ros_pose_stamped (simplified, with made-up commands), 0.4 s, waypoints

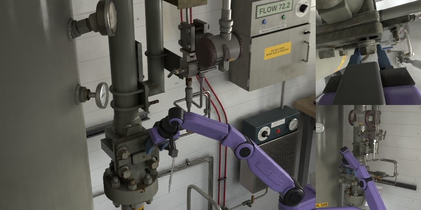R 579 191 1308, 45 -36 -82, -70 -71 -8, 43. Camera 150 1709 2285, 23 -86 -46, -97 -25 -3
pose: {position: {x: 0.5791, y: 0.1914, z: 1.3079}, orientation: {x: 0.878, y: -0.374, z: 0.290, w: 0.079}}
gripper: {position: 0.0430}

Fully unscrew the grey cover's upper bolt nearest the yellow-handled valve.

pose: {position: {x: 0.5801, y: 0.1928, z: 1.3112}, orientation: {x: 0.861, y: -0.399, z: 0.313, w: -0.028}}
